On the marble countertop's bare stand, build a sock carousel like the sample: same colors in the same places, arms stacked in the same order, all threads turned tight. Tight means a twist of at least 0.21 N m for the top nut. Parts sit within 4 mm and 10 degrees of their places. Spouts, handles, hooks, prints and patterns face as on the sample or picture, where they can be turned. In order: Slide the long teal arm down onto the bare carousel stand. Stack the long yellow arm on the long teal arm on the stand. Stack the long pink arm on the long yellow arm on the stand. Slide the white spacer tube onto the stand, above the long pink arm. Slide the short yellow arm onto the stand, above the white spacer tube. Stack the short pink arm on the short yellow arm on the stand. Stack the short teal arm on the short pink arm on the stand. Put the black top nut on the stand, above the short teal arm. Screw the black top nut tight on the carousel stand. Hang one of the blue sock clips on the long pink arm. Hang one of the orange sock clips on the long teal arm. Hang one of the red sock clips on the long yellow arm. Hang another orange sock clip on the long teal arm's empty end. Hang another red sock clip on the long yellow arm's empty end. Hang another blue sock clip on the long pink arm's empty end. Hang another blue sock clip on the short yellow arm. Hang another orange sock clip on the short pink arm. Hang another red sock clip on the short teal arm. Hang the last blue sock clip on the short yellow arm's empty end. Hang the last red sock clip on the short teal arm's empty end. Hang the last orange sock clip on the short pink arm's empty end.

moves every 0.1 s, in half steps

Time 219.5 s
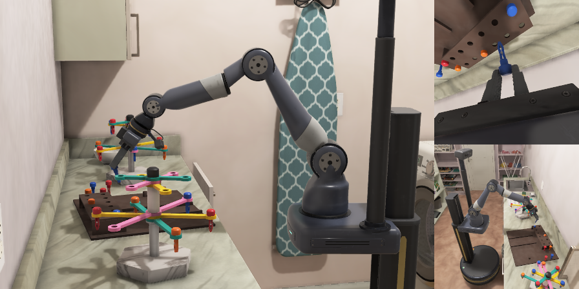C511 R420608700443582502498500400021e532530700

R505470395498510499500
R504470397499510502500
R505472395499510502500
R504474397499510502500
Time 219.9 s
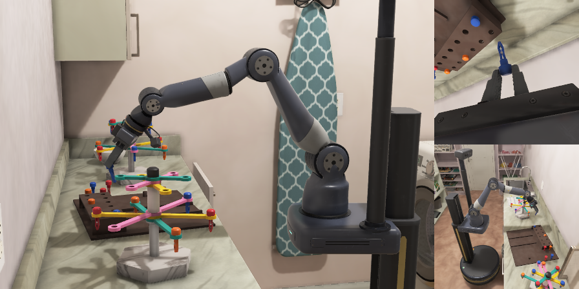C511 R421602676443582506489500401021e533530690

R506476398500510504500
R507476396499510506500
R507476396501510507500
R509478395501510507500
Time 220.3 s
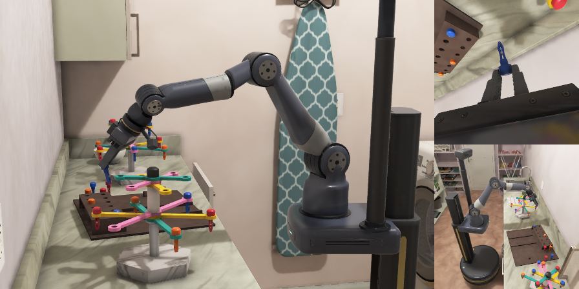C511 R422597653440580511481500402021e533533679

R509480395501510507500
R510480397501510507500
R513484396502510510500
R514488395503510512500
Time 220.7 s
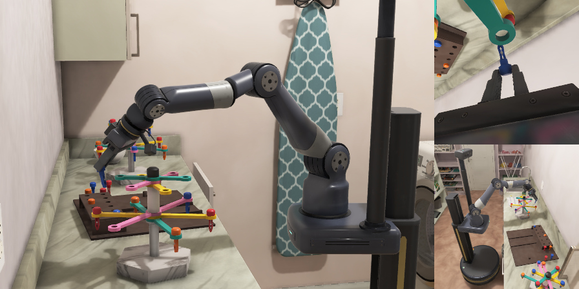C511 R424593629437576518473500404021e531540665

R517492396503510512500
R518496399504510511500
R525504399504510511500
R531516404503508512500
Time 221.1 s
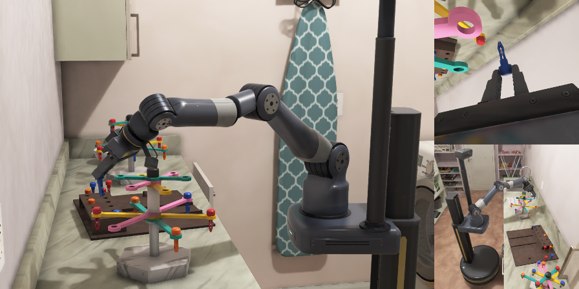C511 R428593606433570525465500406021e530555649

R539532421505508513500
R546546441504510511500
R540546469503508508500
R532536492502504505500
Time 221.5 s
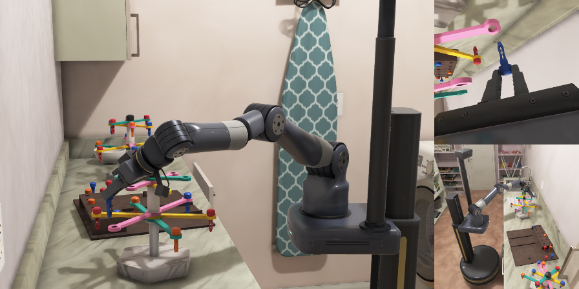C511 R437602592429563532459500409021e533564639

R518520504501502503500
hold
hold
hold
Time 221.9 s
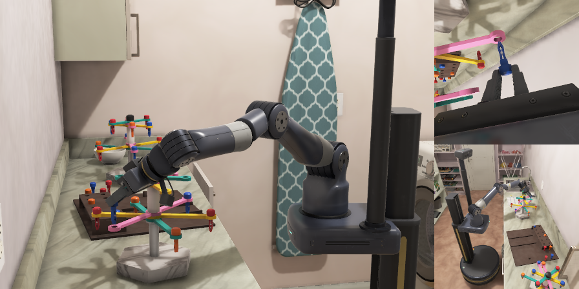C511 R439605592429562533459500409021e534563638

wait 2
R502498505
hold
R502498505
hold
